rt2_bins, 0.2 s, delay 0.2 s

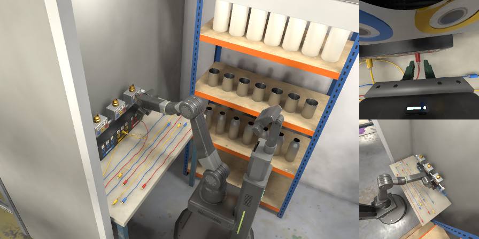R 675 -151 884, 38 -1 -93, -3 -100 0, 24. Base. Camera -249 1150 2256, 33 -68 -66, -88 -47 4

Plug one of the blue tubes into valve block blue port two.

0 121 116 131 128 128 101 198 128 128 128
